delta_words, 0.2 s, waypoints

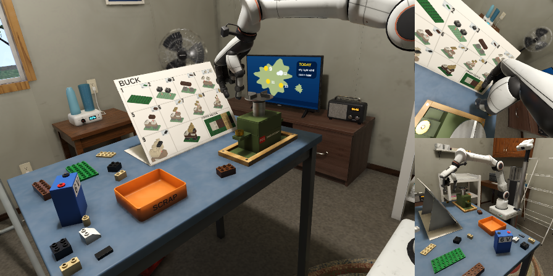R 68 224 957, 7 100 -5, -58 8 81, 23, tips 22 35 177, 21 98 178, 9 61 105, -14 58 94, -30 55 85. Base. Camera 398, -3 37 93, 100 9 0

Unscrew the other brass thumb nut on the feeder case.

R left 13 up 10 near 50 tipaway 4 cw 4 tipright 6 close 1t500499500i500500500m500500500r500500499l500500500 B500500500
